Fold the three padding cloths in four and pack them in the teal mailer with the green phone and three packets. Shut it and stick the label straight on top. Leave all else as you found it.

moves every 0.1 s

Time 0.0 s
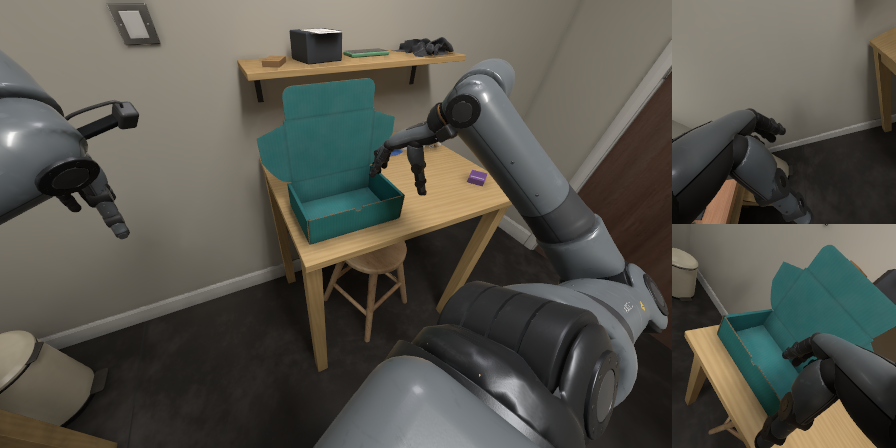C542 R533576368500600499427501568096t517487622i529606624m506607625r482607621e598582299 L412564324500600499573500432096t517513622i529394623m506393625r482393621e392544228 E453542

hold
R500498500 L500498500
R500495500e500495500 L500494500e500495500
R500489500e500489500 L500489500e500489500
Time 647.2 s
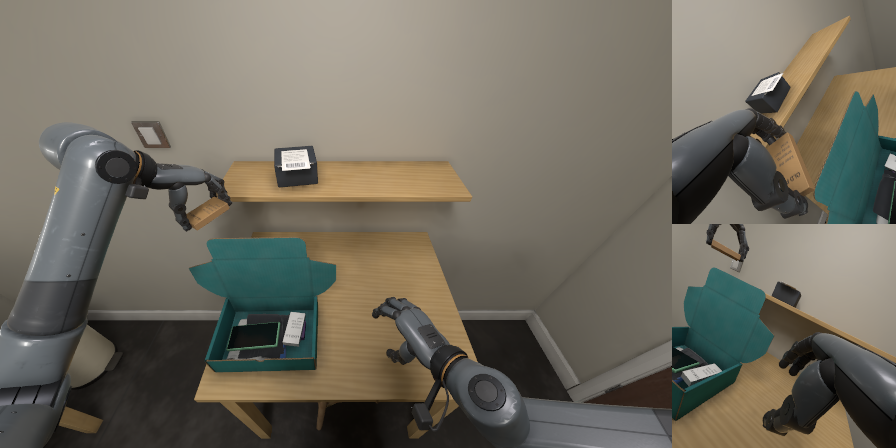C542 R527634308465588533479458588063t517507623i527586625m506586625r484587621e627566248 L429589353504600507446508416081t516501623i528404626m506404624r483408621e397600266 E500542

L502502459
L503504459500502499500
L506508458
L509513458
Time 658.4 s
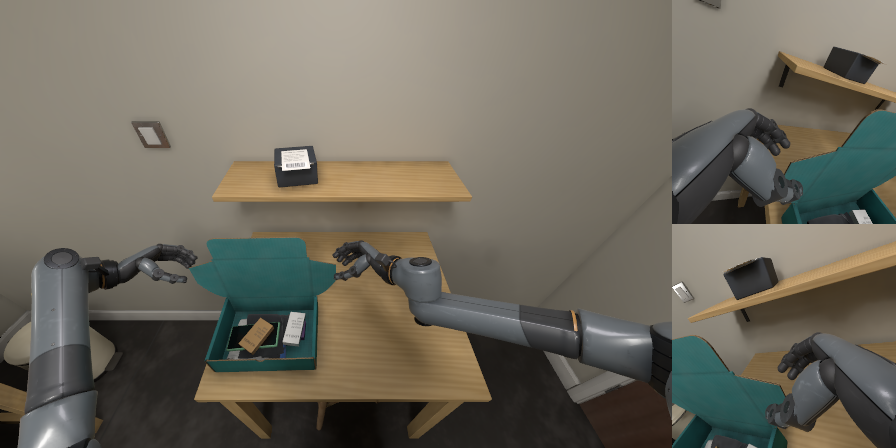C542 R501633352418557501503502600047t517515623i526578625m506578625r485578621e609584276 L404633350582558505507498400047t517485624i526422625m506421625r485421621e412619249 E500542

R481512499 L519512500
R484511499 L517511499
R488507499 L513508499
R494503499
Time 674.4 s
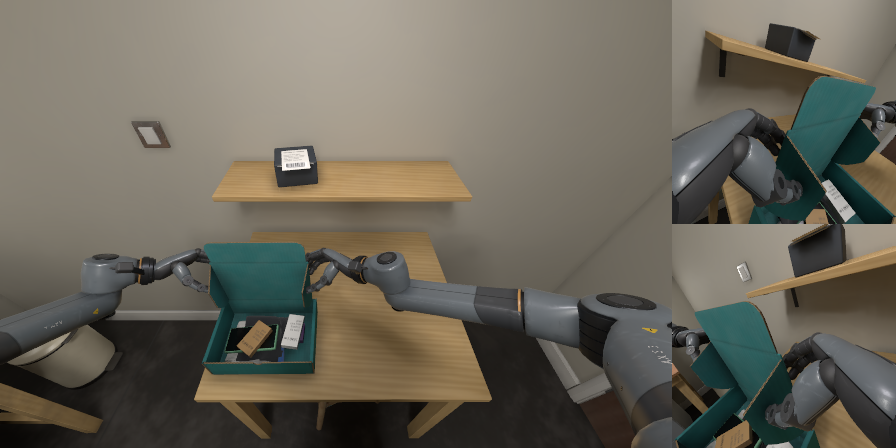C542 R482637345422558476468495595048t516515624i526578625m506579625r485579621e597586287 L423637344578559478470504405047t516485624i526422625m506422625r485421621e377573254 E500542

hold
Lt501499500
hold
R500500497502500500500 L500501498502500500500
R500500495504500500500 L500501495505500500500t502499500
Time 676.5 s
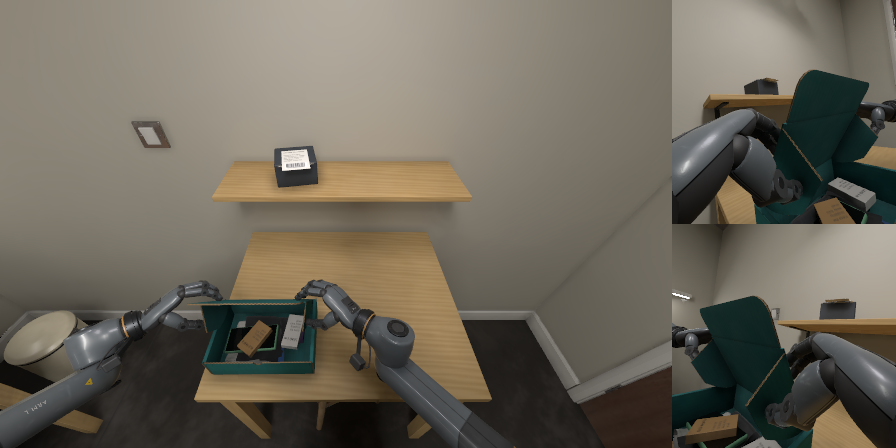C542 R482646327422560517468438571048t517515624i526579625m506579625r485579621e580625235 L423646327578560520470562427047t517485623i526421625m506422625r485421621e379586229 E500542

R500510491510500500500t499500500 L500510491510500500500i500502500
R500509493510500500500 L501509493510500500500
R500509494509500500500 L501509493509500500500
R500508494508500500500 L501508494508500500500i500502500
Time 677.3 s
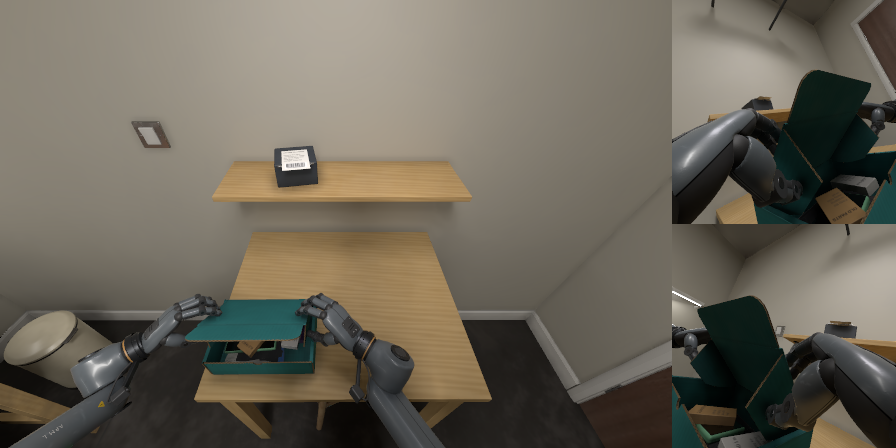C542 R482652323421553531469422554048t516514624i526578625m506579625r485579621e564628221 L423652322577554534470578445047t517485623i526422625m506422625r485421621e384595225 E500542

R500500500500500500500
L501500500500500500500
Rt501502500i500499500
hold
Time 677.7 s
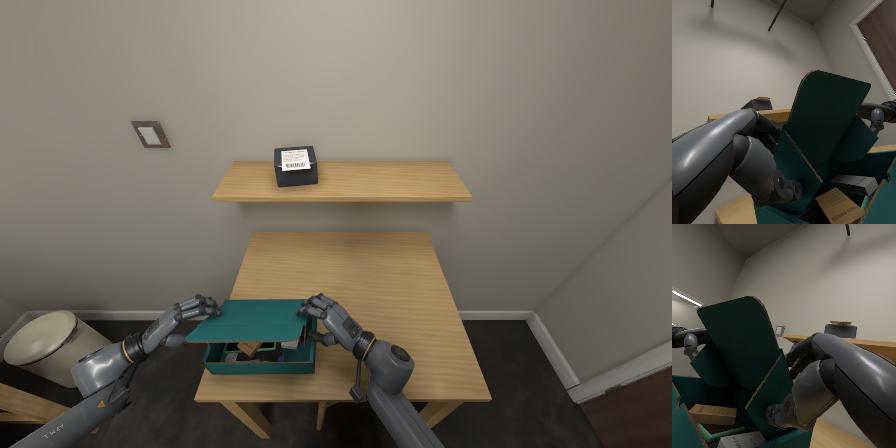C542 R482652322421553531468422554047t517514624i526578624m506579625r485579621e564628221 L423652322577553534470578445047t517485623i526422625m506422625r485421621e384595225 E500542

Re512499506
Re522498511 Lt501499500
Re524497513
R499500500e523497513
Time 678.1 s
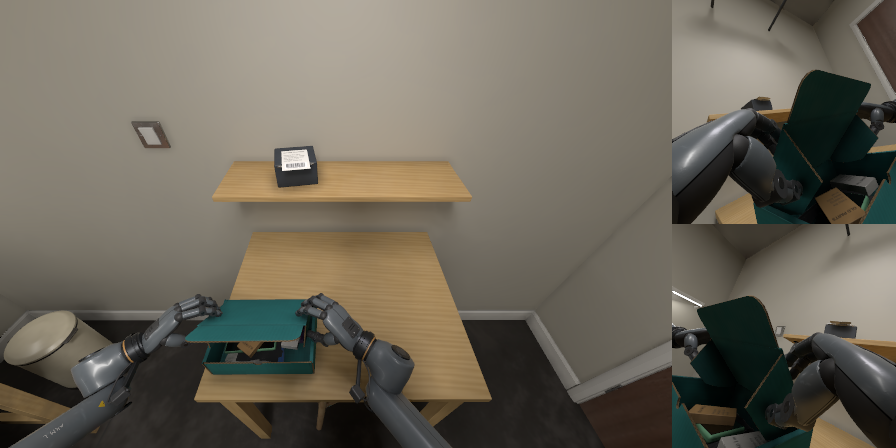C542 R482652322421553531468422554047t517515624i526578624m506579625r485579621e571627224 L423652322577553534470578445047t517485623i526422625m506422625r485421621e384595225 E500542

Ri500500501e521496513
Re518496512
Re516495511
Ri500499500e515495511
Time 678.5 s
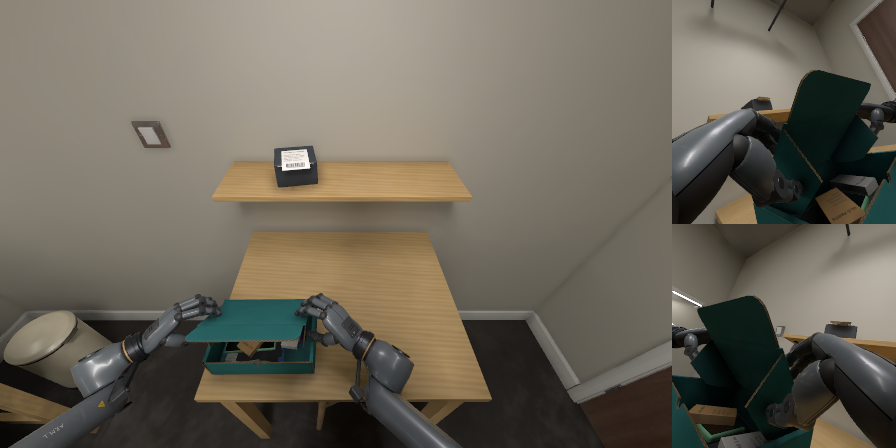C542 R482652322421553531468422554047t517515624i526578625m506579625r485579621e580625230 L423652322577553534470578445047t517485623i526422625m506422625r485421621e384595225 E500542

R500499501t501502500e514495511
Ri500499499e513495511
Re513495511
Re512494511
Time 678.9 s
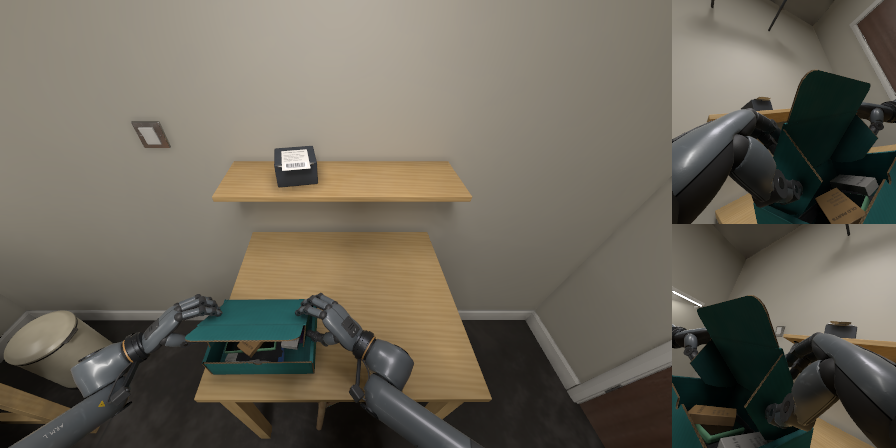C542 R482652323421554531468422554047t517515624i526578625m506579625r485579621e586623235 L423652322577553534470578445047t517485623i526422625m506422625r485421621e384595225 E500542

Re512494512
Ri500501500e512493512
Re511493513 Li500502499
Re511492515
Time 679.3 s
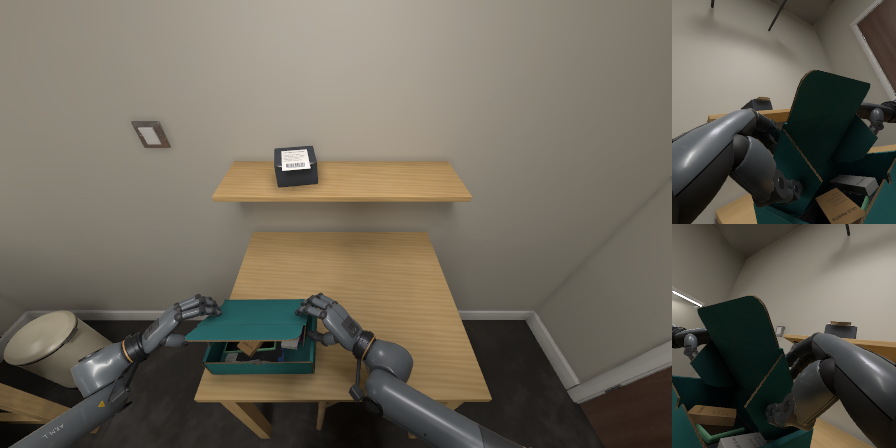C542 R482652323421554531468422554047t517515624i526578624m506579625r485579621e591620240 L423652322577553534470578445047t517485623i526421625m506422625r485421621e384595225 E500542

R500500500e512491517
Re512489519 Lt501499501
R499499500e512487523
R501499500t500502500e513484525
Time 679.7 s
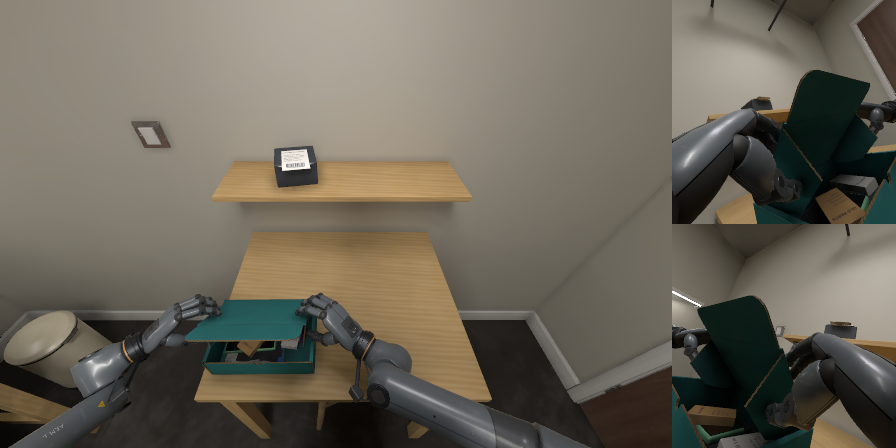C542 R482652323422554531468422554047t517515624i526579624m506579625r485579621e596615249 L423652322577554534470578445047t517484624i526421624m506422625r485421621e384595225 E500542

R511498499e516483517 Li500503500
R522495499
R528493497 Li500503501
R529492496501500500500t500499500 Lt500500499
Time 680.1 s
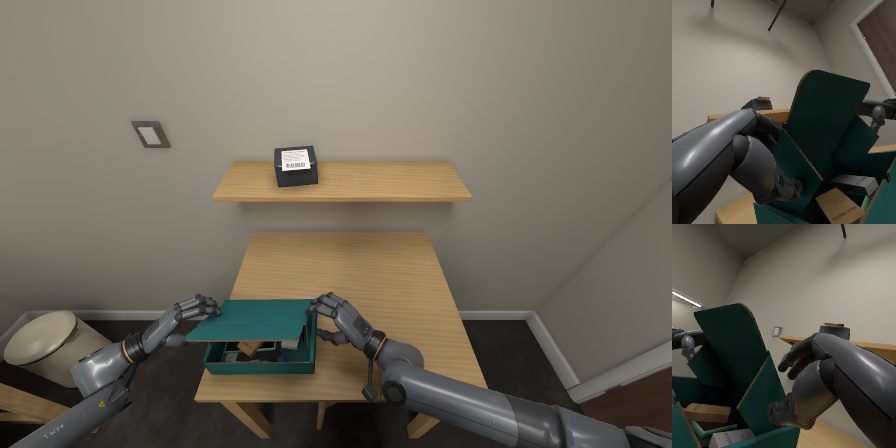C542 R490650322422554531468422554046t517517624i526579624m506579625r485579621e604607252 L424652322577554534470578445046t517484624i526421625m506422625r485421621e384595225 E500542

R522491493501502500500
R512488488501504500500t500498500 Lt500500499
R504486477502508501500e504505462
R500484466503511501500e499509448
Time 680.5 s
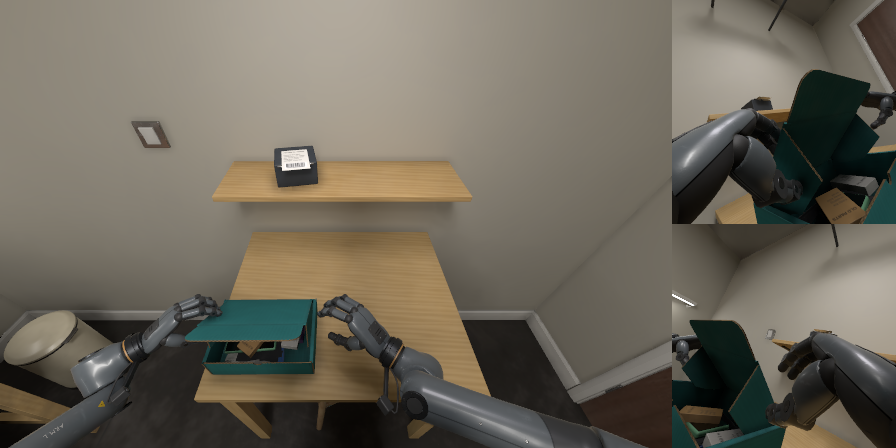C542 R496645316424553537472421555047t517515624i526579624m506579625r485579621e609605242 L423652322578553534470578445047t517485623i526421625m506422625r485421621e384595225 E500542

R499482457503512500500e496506440
R499480456503513500500e495501443 Li500503499
R497480466503513501500e491501453 Lt501500500
R493481477503513501500e485505463
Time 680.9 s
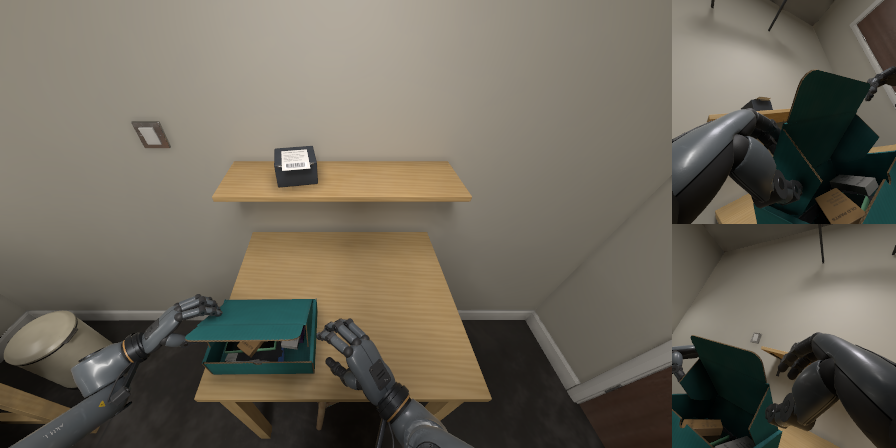C542 R496636300432550554483419556047t517515624i526579624m506579625r485579621e607607218 L423652322577553534470578445047t517485623i526422625m506422625r485421621e384595226 E500542

R480481487503512501500
R466482492503511500500 L499500500i500503500
R458484495502510500500
R456488497502510501500 Lt501499501
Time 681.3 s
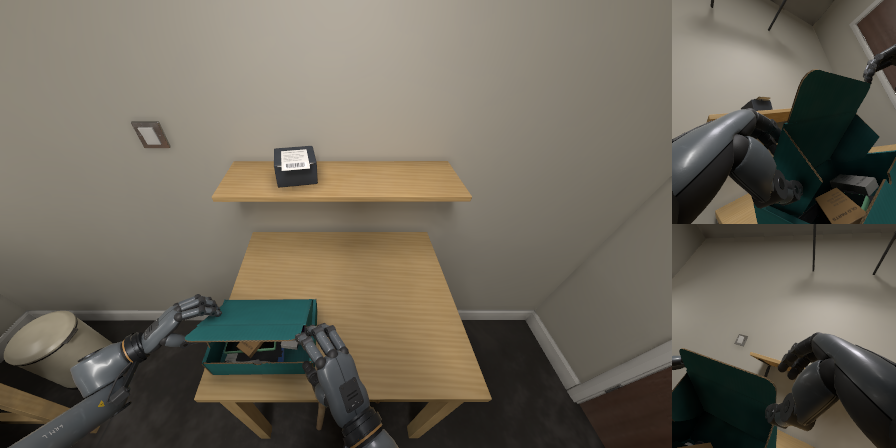C542 R483628296443548567494416554047t517515624i526579624m506579625r485579621e590615207 L423652322577554534470578445048t517486623i526422625m506422625r485421621e384595225 E500542

R462495502502507501500
R469502507501504500500
R476508513500502500500
R480511518500501500500 L501501500t500499500
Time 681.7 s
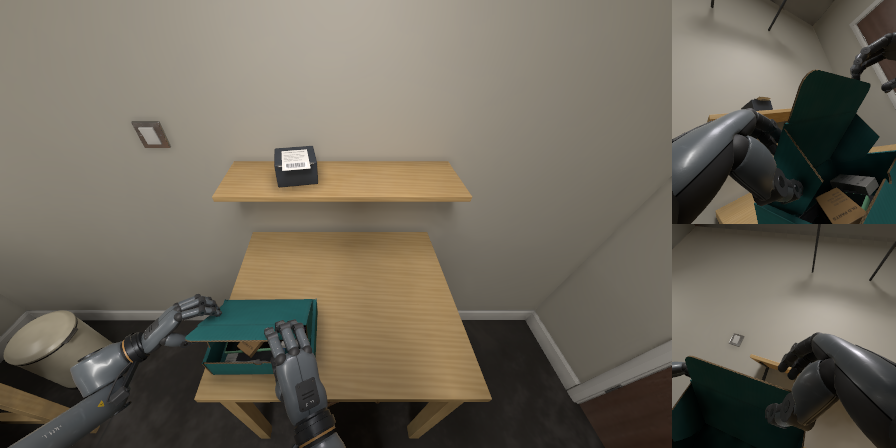C542 R469628299448546572499415553047t517515624i526579624m506579625r485579621e574623208 L423652322577554534470578445047t517485624i526422625m506422625r485421621e384595226 E500542

R483512519500501500500 L501501500
R487511516
R493507509 L501500500
Lt500499499
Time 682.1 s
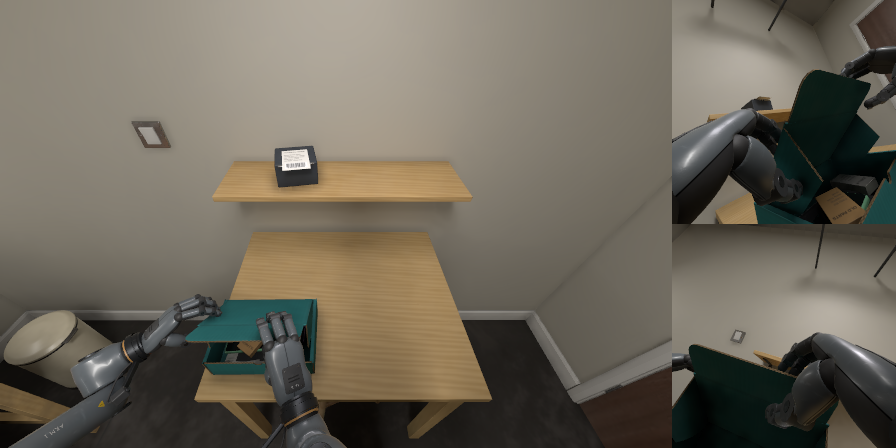C542 R463633305449546573499415553047t517515624i526579624m506579625r485579621e567626213 L424652322577553534470578445047t517485624i526422625m506422625r485421621e384595225 E500542

hold
hold
Rt500501500m500499500r500499500
Rt500505500i500495500m500495500r500495500
Rm500495500 Lt501498500
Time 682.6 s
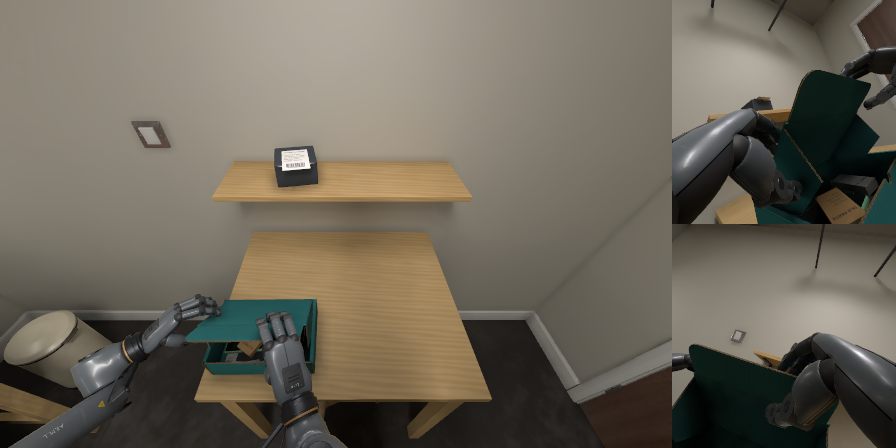C542 R463633305449546573499415553045t517516624i526578624m506577625r485578621e567626213 L423652322577553534470578445047t517485623i526422625m506422625r485421621e384595225 E500542

Rt500505500m500495500r500495500
Rt500504500i500496500m500495500r500495500
Rt500504500i500496500m500495500r500495500
Rt500504500i500496500m500495500r500495500
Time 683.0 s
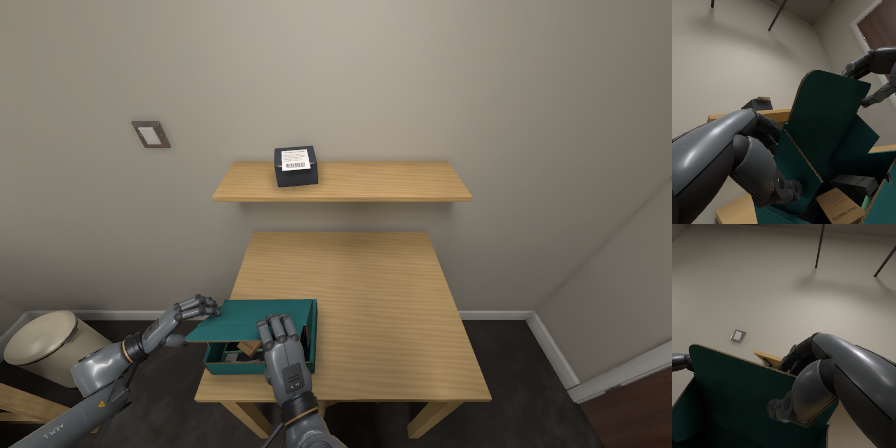C542 R463633305449546573499415553033t517522624i526572624m506571625r485571621e567626213 L423652322577553534470578445047t517485623i526422625m506422625r485421621e384595225 E500542

Rt500504500i500496500m500495500r500494500
Rt500504500i500496500m500495500r500494500
Rt500504500i500496500m500495500r501494500 Lt501498501i500502500
Rt500504500i500496500m500495500r501494500
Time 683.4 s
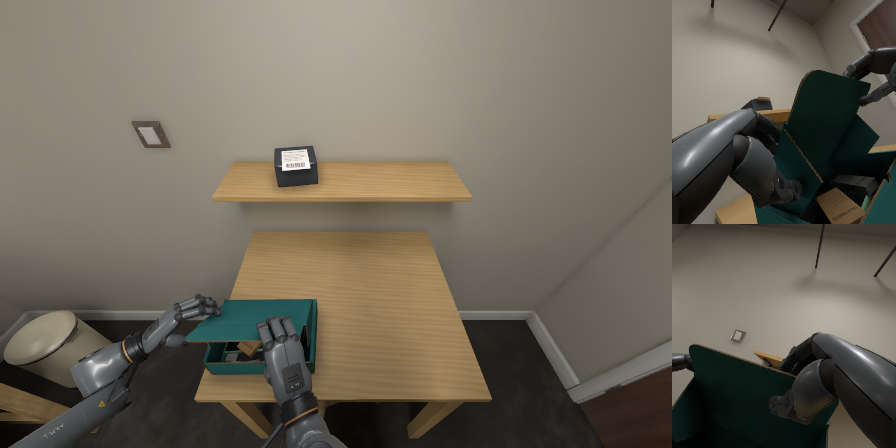C542 R463633305449546573499415553023t517526624i525567624m506564625r486564621e567626213 L423652322577553534470578445047t517485623i526422625m506422625r485421621e384595225 E500542

Rt500505500i500496500m500495500r501494500
Rt500505500i500496500m500494500r501494500 Lt501498500
Rt500505500i500496500m500494500r501494500
Rt500505500i500496500m500494500r501494500
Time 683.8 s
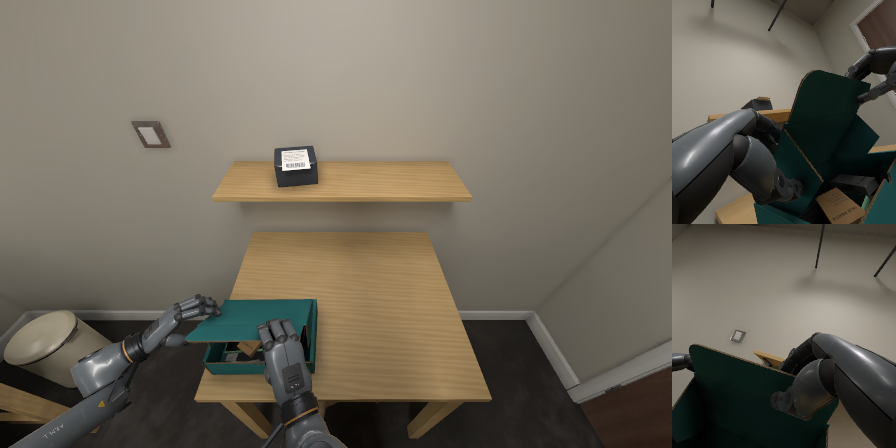C542 R463633305449546573499415553012t517532624i525562624m506558625r487557621e567626213 L423652322577553534470578445047t517485624i526422625m506422625r485421621e384595225 E500542

Rt500505500i500496500m500494500r500495500
Rt500505500i500496500m500499500r500498499
Rt500505500i500495500
Rt500505500i500495500m500501499 Lt500498499
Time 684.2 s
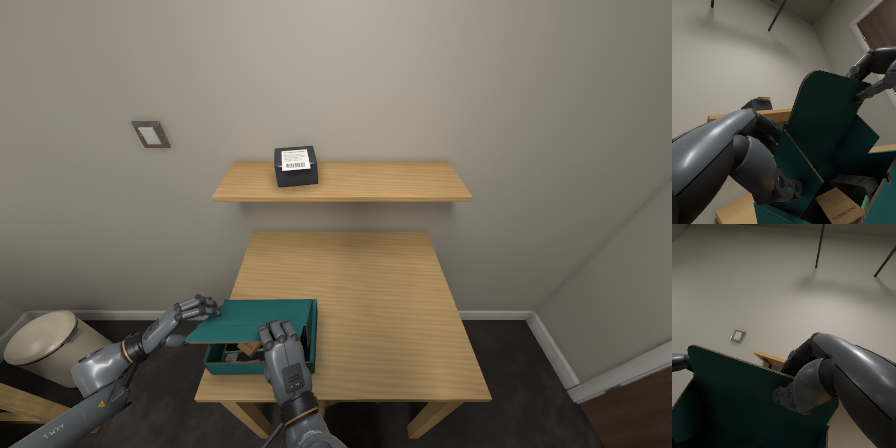C542 R463633305449546573499415553003t517537624i524557625m506555625r487553621e567626213 L423652322577554534470578445047t517485624i526422625m506422625r485421621e384595226 E500542

Rt500500499i500495500
Rt500502499i500499500m500498499
Rt500506498i500498499m500497499
Rt501509497i500497498
Rt501508498
